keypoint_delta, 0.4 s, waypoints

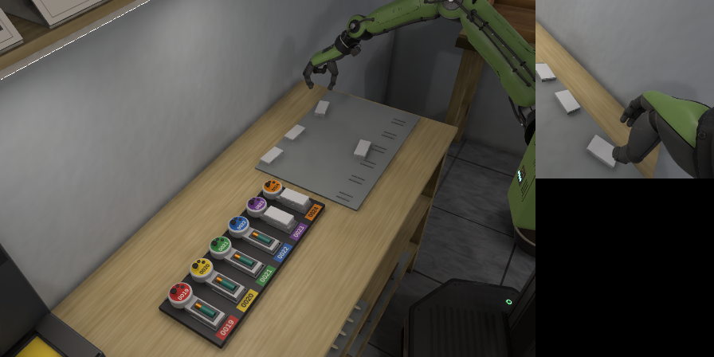R 128 817 1265, -5 100 -5, -96 -3 27, 46, tips 15 16 124, 24 77 125, 6 77 125, -10 40 66. Base. Camera 918, -4 70 72, 100 5 0

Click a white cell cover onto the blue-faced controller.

R498499498500501500500501500t500500500i500501500m500500500r500500500 B503500488
